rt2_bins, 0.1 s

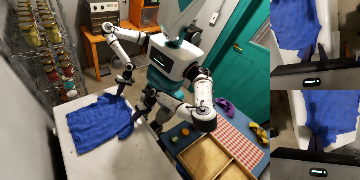R 392 -117 876, 46 7 -89, 87 -24 43, 3. L 400 125 876, 47 -10 -88, -88 3 -47, 26. Base. Camera 693 451 1646, -43 -52 -73, -82 56 9

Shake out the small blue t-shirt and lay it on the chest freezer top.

0 128 128 128 128 128 128 204 128 128 128 128 128 128 203 128 128 128
